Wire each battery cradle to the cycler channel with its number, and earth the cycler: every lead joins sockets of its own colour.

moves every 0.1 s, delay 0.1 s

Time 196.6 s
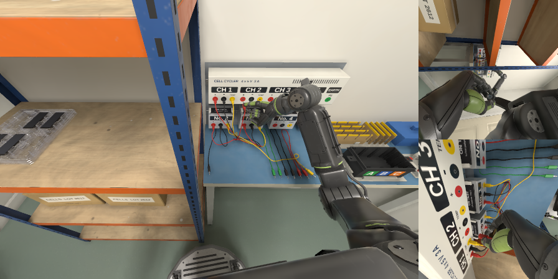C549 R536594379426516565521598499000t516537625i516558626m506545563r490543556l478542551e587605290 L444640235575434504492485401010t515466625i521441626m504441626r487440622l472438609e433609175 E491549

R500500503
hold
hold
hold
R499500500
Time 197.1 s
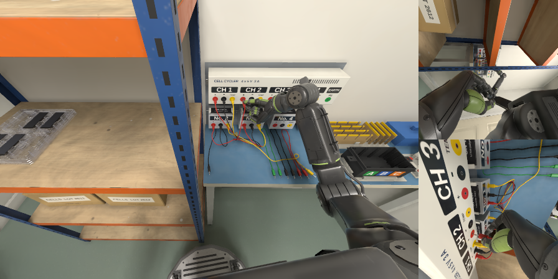C549 R536595382426516565521598500000t516537625i516558626m506545563r490543556l478542551e586604292 L444640235575434504492485401010t515466625i521441626m504441626r487440622l472438609e433609175 E491549

R498501501
R498501502
R499500503
R500499504
R500499504
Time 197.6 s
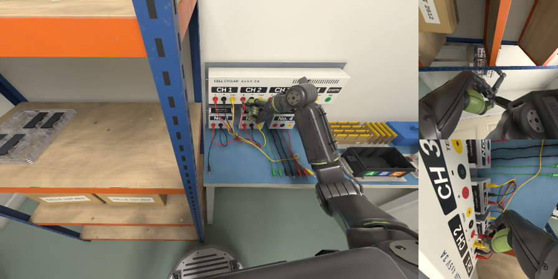C549 R536595383426516565521598500000t516537625i516558626m506545563r490543556l478542551e585604292 L444640235575434504492485401010t515466625i521441626m504441626r487440622l472438609e433609175 E491549

R500500505
R500500505
R499499504
Rt502511497i502488496
Rt502513496i502486495
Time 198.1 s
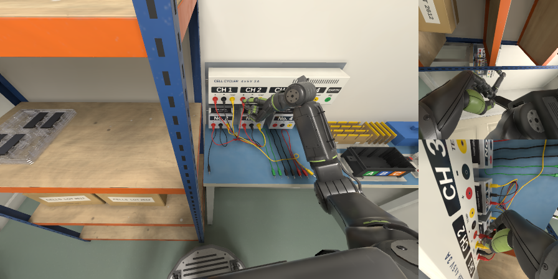C548 R536595385426516565521598500000t515537625i516558626m506545563r490543556l478542551e585604293 L444640236575434504492485401010t515466625i521441626m504441626r487440622l472438609e433609175 E491549

Rt502515495i503484494
R500499502499500500500t503519493i504479492
R500499503497501500500t504526488i505473487
R500497505496502500500t504528487i502470485
R499496507493502500500i499470484
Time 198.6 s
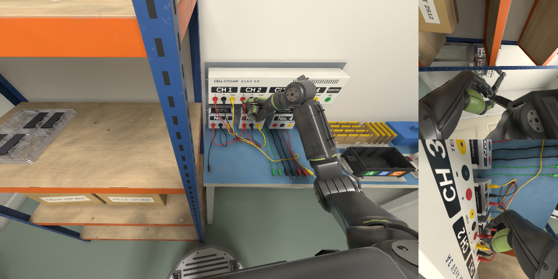C549 R536595385427518565521598496000t513539624i521557626m506545563r490543556l478542551e584603294 L444640236575434504492485401010t515466625i521441626m504441626r487440622l472438609e433609175 E491549

R498496508491502500500t509526488i503470485
R497496509490502501500t511527488i505471486
R496497510489502501500
R496497510490503500500
R496498510492502500500t513527488
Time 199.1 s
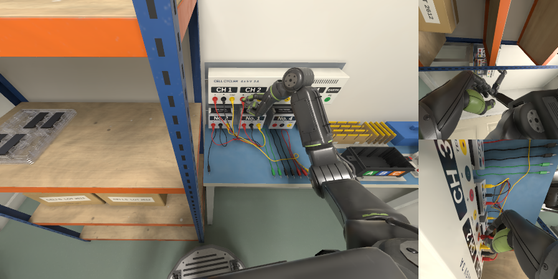C548 R536594388429529564520596478000t510539624i516558626m506545563r490543556l478542551e581597302 L444640236575434504492485401010t515466625i521441626m504441626r487440622l472438609e433609175 E491549

R497498510495501500500
R498498510
R499498508
R499498507t515526488i506471486
hold
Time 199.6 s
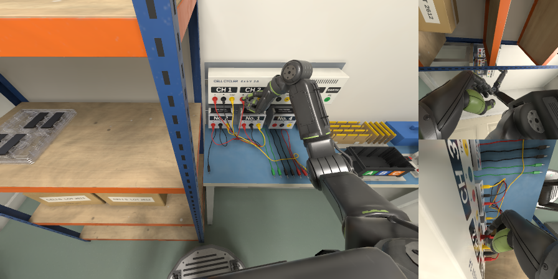C548 R536594389429534562520594472000t510540623i516558626m506545563r490543556l478542551e579594306 L444640236575434504492485401010t515466625i521441626m504441626r487440622l472438609e433609176 E491549

R497497507
R496498508
R495498508501501501500t516525489
Rt508525489i506469485
hold
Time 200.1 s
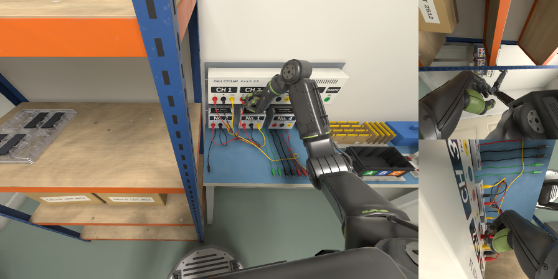C548 R536594390429534562520594472000t510541623i516559626m506545563r490543556l478542551e578593306 L444640236575434504492485401010t515466625i521441626m504441626r487440622l472438609e432609176 E491549

hold
R498499503t505512496i502483494
R499499499t502499500i499500500
R499499499t502497500i500502500
R499499498t502496500i500504500
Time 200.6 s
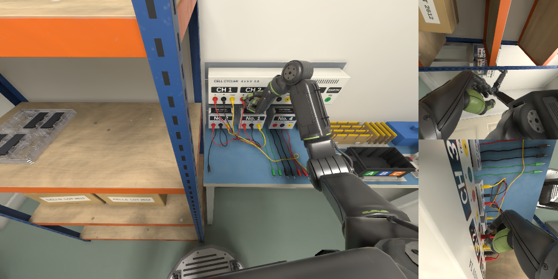C549 R536594389430533563519594472000t508540623i515560627m506545563r490543556l478542551e579594305 L444640236575434504492485401010t515466625i521441626m504441626r487440622l472438609e433609175 E491549

R500499497t503494501i500504499m500500502r500499502l500499501
R502498495t504493501m500497504r500500504l501498505
R506498489t504495501i500500499m500499507r500499504l500499503
R508499482500498499500t503497501m500500504r500498506l501498505
R506503477501486495500i500498500m500500503r500498505l500500503
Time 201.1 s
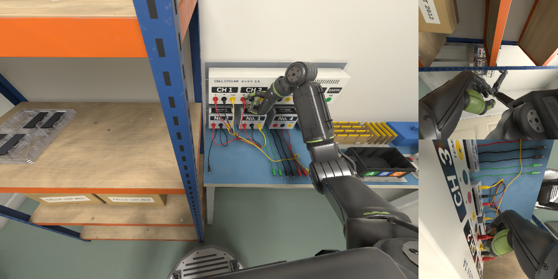C549 R537593386430533563519594472006t513532624i515564626m506543567r490542559l478541554e581595303 L444640235575434504492485401010t515466625i521441626m504441626r487440622l472438609e433609175 E491549

R503507477503473491500m500500502r500500503
R498509480506463488500t501500500m500500502r500500502l500500502e518489497
R495511483509458486500m500500502r500500502e521482500
R492512485513456486500m500500502e517485500
R489514484516456487500m500500502l501500501
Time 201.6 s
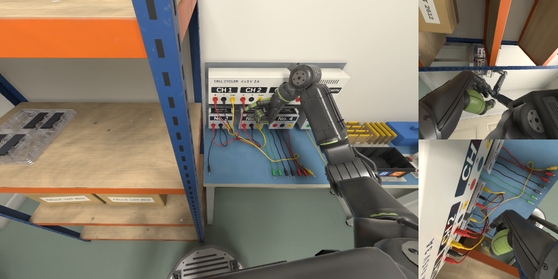C549 R537598373413544520546589503007t515531624i516563626m506543571r490541565l478540558e590592300 L444640235575434504492485401010t515466625i521441626m504441626r487440622l472438609e433609175 E491549

R486514483520457488500m500500502
R485516481523458490500m500500502l501499501
R483517481524459493500m500501502
R482518481526460496500
R481519481528460499500
